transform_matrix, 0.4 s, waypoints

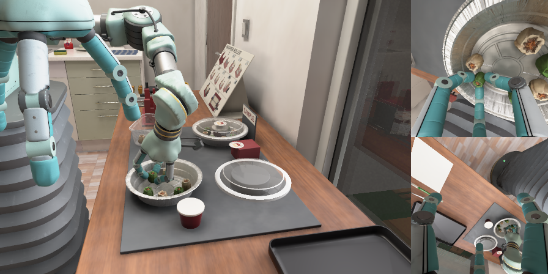R 270 -361 314, 0 0 -100, 0 100 0, 142, tips 0 -82 147, 71 41 147, -71 41 147. L 389 -13 34, -20 35 -91, 47 -79 -40, 22, tips 0 19 146, 16 -9 146, -16 -9 146. Base. Camera 331 -656 425, 27 87 -41, 96 -29 2
right matrix: -1.000 0.001 -0.004 0.270 0.001 1.000 0.001 -0.361 0.004 0.001 -1.000 0.314; gripper: 0.142; thumb: 0.000 -0.082 0.147; index: 0.071 0.041 0.147; middle: -0.071 0.041 0.147
left matrix: 0.861 0.466 -0.202 0.389 0.508 -0.787 0.350 -0.013 0.004 -0.404 -0.915 0.034; gripper: 0.022; thumb: 0.000 0.019 0.146; index: 0.016 -0.009 0.146; middle: -0.016 -0.009 0.146
base: 0.000 0.000 0.000

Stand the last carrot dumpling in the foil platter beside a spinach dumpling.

left matrix: 0.797 0.560 -0.225 0.398 0.604 -0.732 0.316 -0.020 0.012 -0.388 -0.922 0.115; gripper: 0.026; thumb: 0.000 0.021 0.147; index: 0.019 -0.011 0.147; middle: -0.018 -0.010 0.146
